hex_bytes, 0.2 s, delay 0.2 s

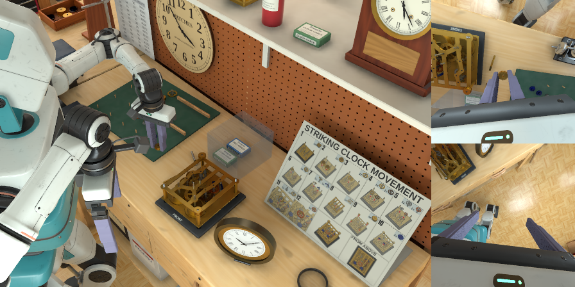R -222 787 582, 0 100 0, 10 0 -100, 128. L -199 1061 1075, 0 100 1, -90 0 44, 24. Base. Camera 1199, -1 70 71, 100 1 0

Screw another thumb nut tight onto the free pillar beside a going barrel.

800800800800800800000A1070E81180B801788E50800800800
